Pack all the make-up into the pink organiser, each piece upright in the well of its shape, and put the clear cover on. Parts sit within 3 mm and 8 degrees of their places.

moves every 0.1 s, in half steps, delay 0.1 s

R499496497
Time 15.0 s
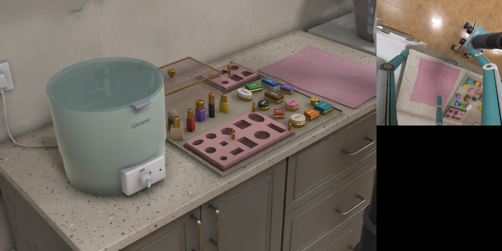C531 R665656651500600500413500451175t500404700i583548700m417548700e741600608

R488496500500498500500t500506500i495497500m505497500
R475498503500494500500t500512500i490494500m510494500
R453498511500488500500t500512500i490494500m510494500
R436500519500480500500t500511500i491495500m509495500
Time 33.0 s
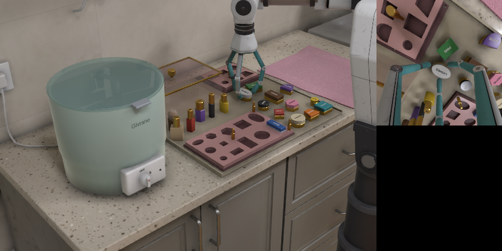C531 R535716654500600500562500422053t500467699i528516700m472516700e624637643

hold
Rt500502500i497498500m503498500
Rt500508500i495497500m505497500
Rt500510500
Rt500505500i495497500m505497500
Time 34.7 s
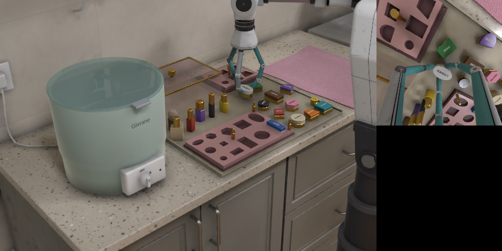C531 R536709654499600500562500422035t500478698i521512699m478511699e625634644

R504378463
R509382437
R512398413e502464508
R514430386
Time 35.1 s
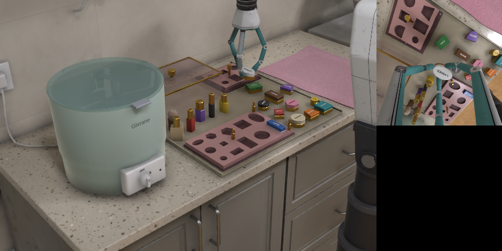C531 R537691646499600500562501422035t500478698i521512699m479512699e626628646

R516464371
R518502365
R516534371
R514568398i480490493m520492493
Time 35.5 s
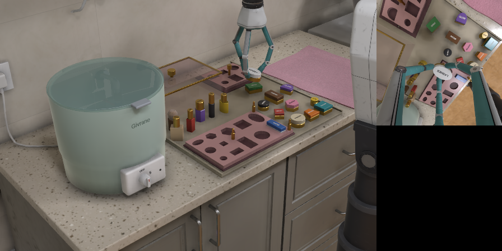C531 R539688626499600501562501422035t500478698i521512699m479512699e625629646

R509592428
R506596459
R503586480
R501566491
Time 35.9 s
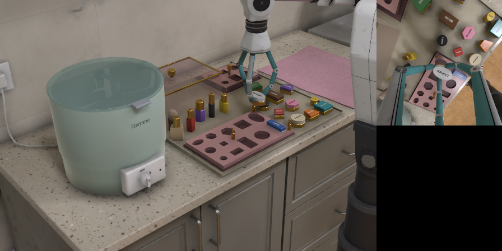C531 R540703617500600500562500422035t500478698i521512699m479513699e625636643

R500548496
R499528497i479491493
hold
hold
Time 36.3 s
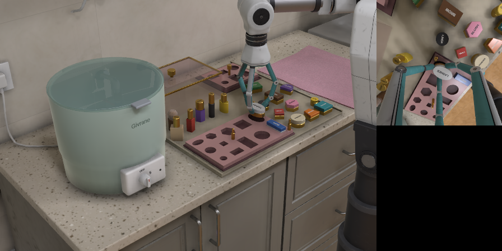C531 R540709617500600500562500422035t500479698i521512699m479513699e625639643

hold
R502498497
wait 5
Ri479492493m521491493
hold
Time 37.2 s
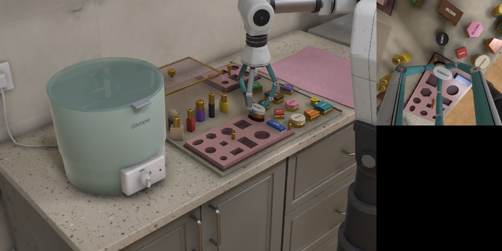C531 R540709617500600500562500422035t500479698i521513699m479513699e625639643

hold
R498500499t500511497m521492494
R497504501501500498500
R497508501
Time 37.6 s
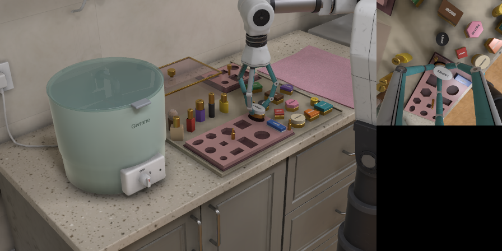C531 R540710617500600500562500422035t500479698i521513699m479513699e625639643

R498510499
R501510498
R501512498
R501512498
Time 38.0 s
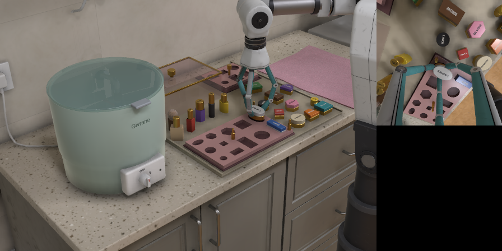C531 R540712617500600500562500422035t500479698i521513699m478513699e625640642

R499512497
R499510497m522492493
R499510497
R499508497
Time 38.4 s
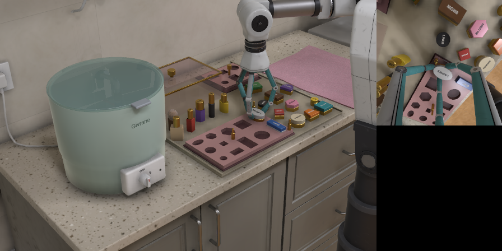C531 R540714617500600500562500422035t500479698i521513699m479514699e625640642

hold
hold
Ri479492494m521492494
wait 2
Rt500506498i488496497m512496497
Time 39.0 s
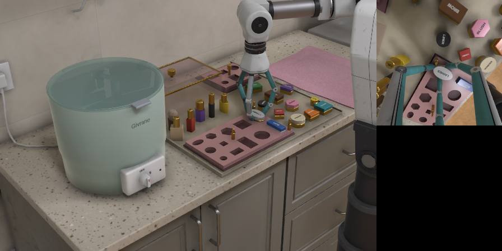C531 R540715617500600500562500422035t500479698i521514699m479514699e625641642

R502502497t500501500i499499500m501500500
R502500497t500499500i501500500m499500500
Rt500498500i501501500m499501500
R501498498t500498500i501501500m499501500
R499496497t500498500i502502500m498502500
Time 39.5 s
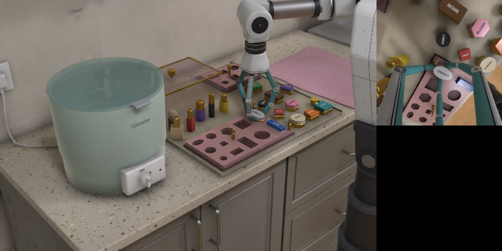C531 R540715617500600500562500422039t500477698i523514699m477514699e625641642

R499490497t500494500i505503500m495503500
R499478497t500494501m495502500
R501458498i502500500m498500500
R504438505t500498501
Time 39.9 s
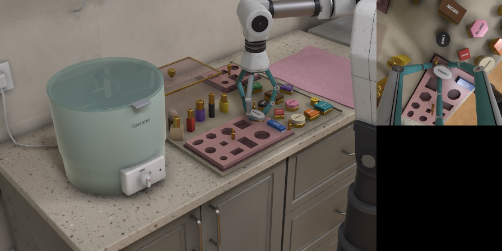C531 R540712617500600500562500422050t500470699i528517699m472517699e625640642

R516420524t500499500i499499500
R532412551t500501500i498499500m502499500
R548426582t500504499i495497499m504497499
R562452605t500501500i499499500m501499500
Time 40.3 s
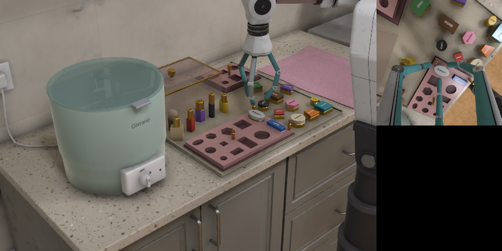C531 R544700624500600500562500422046t500471699i525515699m474515699e630633644

R568484618500502500500t500499500
R568510618
R558540600
R545560575
